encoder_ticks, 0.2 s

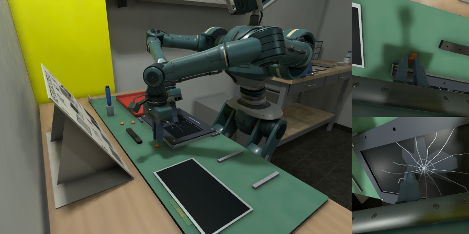R joints 97 27 -112 103 -80 47 -110, 427 1 38, 0 43 -90, 1 -90 -43, 0. L joints 101 17 -118 66 -69 73 -136, 566 118 53, -1 0 -100, 1 -100 0, 12. Torso joints 384. Base. Camera 834 639 392, -49 -77 -41, -84 53 2
3147,2360,779,3225,1142,2577,791,0,3192,2240,708,2800,1258,2878,503,12,384,0,0,2048

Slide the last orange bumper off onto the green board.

3141,2355,774,3220,1137,2574,793,0,3146,2185,719,2661,1261,2891,434,1,384,0,0,2048
